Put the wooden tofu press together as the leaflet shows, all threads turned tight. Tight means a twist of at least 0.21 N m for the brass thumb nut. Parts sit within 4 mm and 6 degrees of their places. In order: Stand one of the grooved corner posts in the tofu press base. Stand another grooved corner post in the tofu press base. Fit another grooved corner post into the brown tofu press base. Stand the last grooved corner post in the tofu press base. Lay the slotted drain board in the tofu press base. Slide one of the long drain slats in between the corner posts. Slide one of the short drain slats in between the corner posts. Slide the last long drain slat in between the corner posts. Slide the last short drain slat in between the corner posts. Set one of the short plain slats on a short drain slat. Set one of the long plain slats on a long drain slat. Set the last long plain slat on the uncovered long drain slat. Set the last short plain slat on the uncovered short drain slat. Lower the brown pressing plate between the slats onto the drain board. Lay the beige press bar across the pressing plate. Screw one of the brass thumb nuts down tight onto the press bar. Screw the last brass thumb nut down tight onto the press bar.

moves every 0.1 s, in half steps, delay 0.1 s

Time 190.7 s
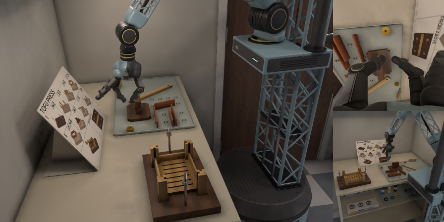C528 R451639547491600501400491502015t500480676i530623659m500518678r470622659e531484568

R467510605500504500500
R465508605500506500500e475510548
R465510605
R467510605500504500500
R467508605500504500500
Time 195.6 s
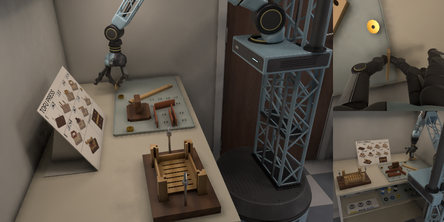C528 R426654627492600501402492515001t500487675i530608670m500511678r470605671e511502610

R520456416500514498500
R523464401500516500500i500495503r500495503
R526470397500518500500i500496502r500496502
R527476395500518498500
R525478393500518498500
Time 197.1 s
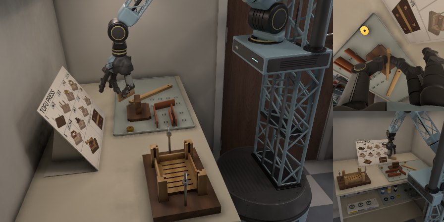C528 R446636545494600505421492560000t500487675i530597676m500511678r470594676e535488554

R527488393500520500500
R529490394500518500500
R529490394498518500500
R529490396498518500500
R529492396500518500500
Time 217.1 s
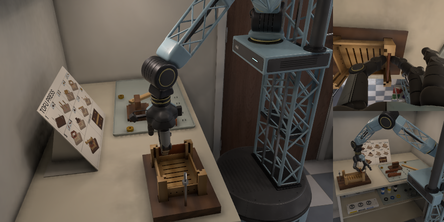C528 R491647460500600508483492598010t500482675i530597675m500515677r470599675e568507504

R491462514500492500500t500498501i500520488m500502501r500516490
R483454533500482500500i500518488r500515490
R472462562500468500500i500511492r500512491
R465474585500456500500i500508494r500510492
R464490601500448500500i500504496
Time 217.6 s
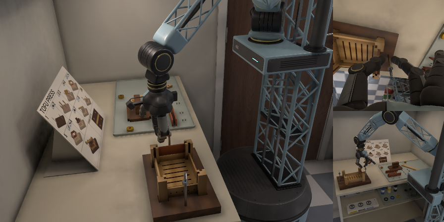C528 R485638472498600508461492592014t500480676i530622659m500517678r470621660e565497513

R471498608500446500500r500503497
R482506611500444500500
R489512610500444500500r500501499
R494516611500442500500i500501499r500504497
R499518610500442500500
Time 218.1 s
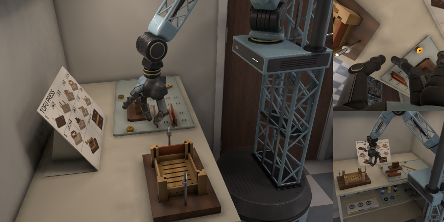C528 R481640501494600505420492560014t500480676i530624657m500517678r470623659e556486532

R503520611500442500500r500502498
R503520611500442500500
R500520604500446500500
R501520600500448500500
R501520590500452500500
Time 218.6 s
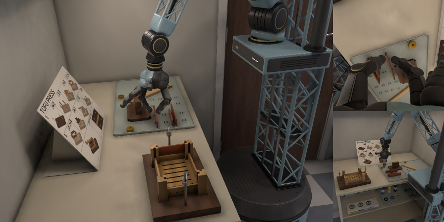C528 R481645529492600501401492512014t500480676i530624657m500517678r470625657e545479553

R501524582500458500500
R502524558500470500500
R501520531500484500500
R501512513
R499506506
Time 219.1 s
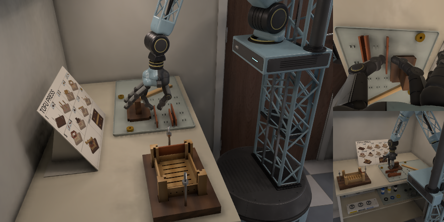C528 R481650542492600499401492488014t500480676i530624657m500517678r470625657e538480564

R500504502500500500500
hold
hold
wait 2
R500508500
R500520498
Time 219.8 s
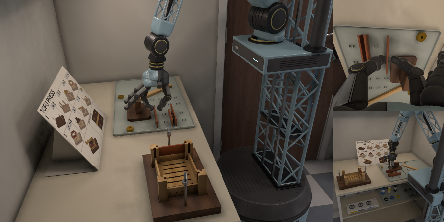C528 R481651542492600499401492488014t500480676i530624657m500517678r470625657e537480564

R500534498
R500542500
R500538500
R500526500
R502514500
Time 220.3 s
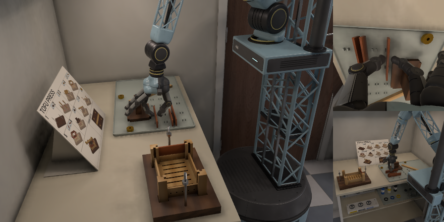C528 R481660542492600499401492488014t500480676i530624657m500517678r470625657e532486561

R500504500500500500500
hold
hold
Rt500502500m500499501
R500502502t500505500m500496501
Rt500505500
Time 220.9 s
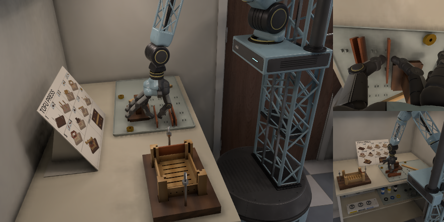C528 R481661542492600499401492488012t500482676i530624657m500516678r470625657e532487561

Rt500505500m500494500
Rt500505500m500494499
Rt500502500m500497499
Rt500507497i500498502m500489495r500497502
Rt500513493i500496504m500479489r500493506
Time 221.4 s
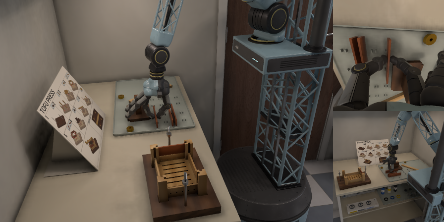C528 R481661542492600499401492488003t500486676i530624657m500512679r470624657e531487561

Rt500519490i500493506m500471484r500493506
Ri500492506m500472485r500492506
R502498500t500517492i500492506r500492506
R502490500i500492506r500492506
R500478498i500492505r500492505
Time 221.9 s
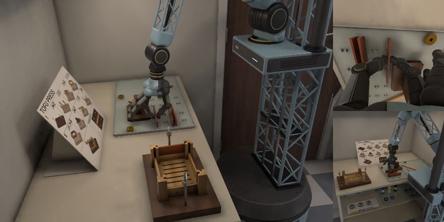C528 R481661542492600499401492488001t500487675i530614665m500511678r470613666e532486561

R504462491i500492505r500492505
R509448479i500492505r500492505
R520446455i500492505r500492505
R529450431i500492505r500492504
R537458414502498498500i500491504
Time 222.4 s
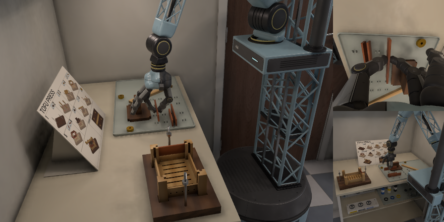C528 R485649533492600499401492488001t500487675i530602673m500511678r470601674e542479558

R540464408
R541468406500498500500i500495502r500496501
R541468406
R541470406
R541472406
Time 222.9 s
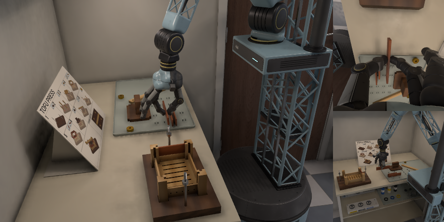C528 R496640508492600499401492487001t500487675i530595676m500511678r470594676e556476547

R539472406
R539474406500498500500
R537476404
R537480404
R535484403498498500500
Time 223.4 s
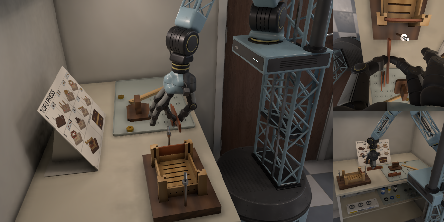C528 R506633483492600499401492486001t500487675i530595676m500511678r470594676e566476536

R532488400
R528492400500498500500
R526496397500498500500
R524500399
R520502400498498500500
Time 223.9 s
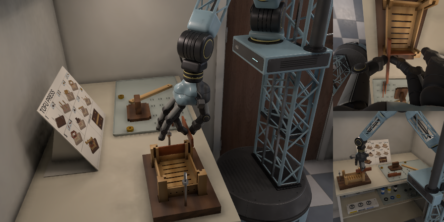C528 R514631456492600499402492484001t500487675i530595676m500511678r470594676e571484524

R517506412498496500500
R514510427
R508512455
R503510476
R502506492
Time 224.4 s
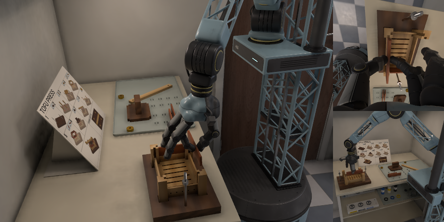C528 R517634439493600499402493483001t500487675i530595676m500511678r470594676e571492515

R500502498
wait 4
R500500500
hold
hold
hold
R500506502499500504500
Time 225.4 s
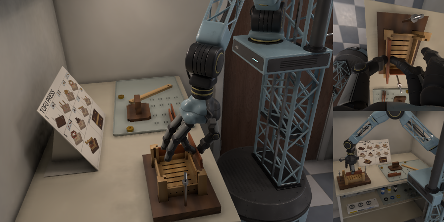C528 R517634439492600499402492483001t500487675i530595676m500511678r470594676e571492515

R499512504501500506500
R501514504
R502516502500502502500
R502522500500502502500
R502528500
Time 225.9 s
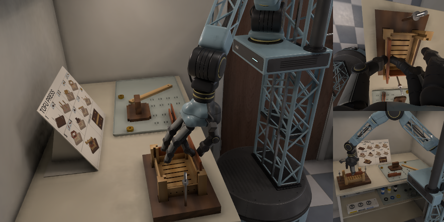C528 R517639439489599499402489484001t500487675i530595676m500511678r470594676e573494513

R500536500
R498540502
R500532500
R502522500
hold
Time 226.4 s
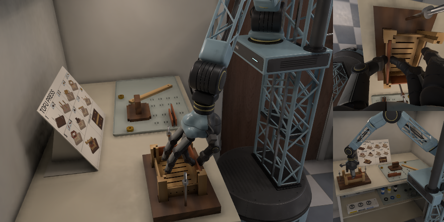C528 R517647439489599499402489484000t500487675i530595676m500511678r470594676e571498509

hold
Rt500513494m500479490
Rt500504498m500492497
Rt500499500m500500501
Rm500501500
R500500500t500499500
Rm500500499
Rt500497500i500504498m500503499r500504498
Rt500495500m500504499
hold
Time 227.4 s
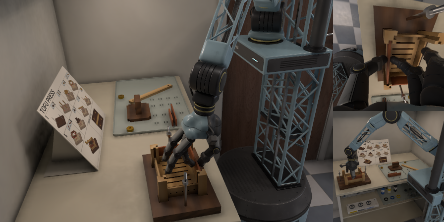C528 R517647439489599499402489484007t500484675i530596675m500515678r470595675e571498509

R500496502t500497500i500511494m500502500r500511495
R500486502i500515492r500514492
R499476506i500516490m500501501r500520488
R497466524i500514491r500517488
R491460549i500512491r500513491
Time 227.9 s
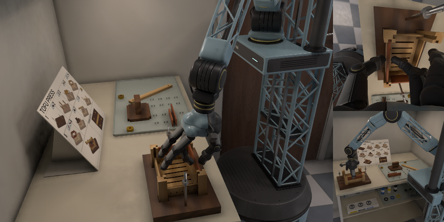C528 R517644440489599499402489484014t500481675i530613666m500518678r470614665e572495512

R487462577i500509493r500507494
R485470599500498498500i500506495r500504497
R483478609
R482482611r500504496
R482488613r500502498
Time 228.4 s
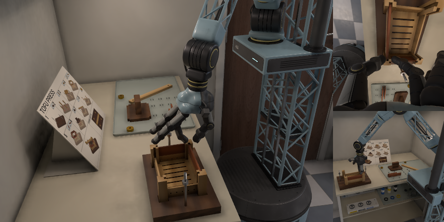C528 R513636463489599498402489483015t500481675i530625657m500518678r470623658e570481527

R482494613500502498500
R480502612r500503497
R482506613502502498500r500503497
R484510613502502498500
R484512611
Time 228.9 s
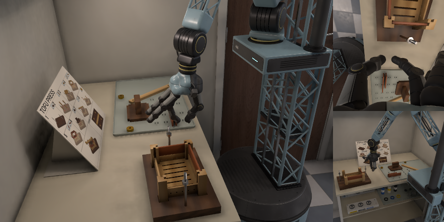C528 R508636493490599498402490484015t500481675i530625657m500518678r470622659e565473542

R484514613500502498500
R486516614
R486518612502502498500
R487518610502502498500
R488518612500502498500
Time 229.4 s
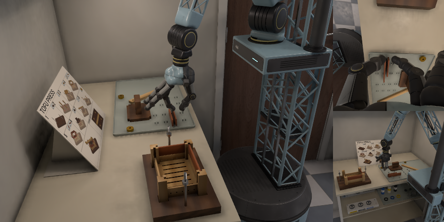C528 R504640523491600499401491485015t500481675i530625657m500518678r470622659e558470556

R488518614500502498500
R488520614
R487522606500502500500
R490526596
R491526582
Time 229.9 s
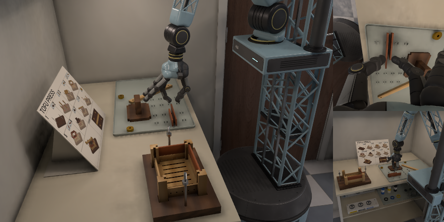C528 R501645552492600498401492487015t500481675i530625657m500518678r470622659e548470572

R495524550
R497518524502502500500
R500512508
R500506502
hold
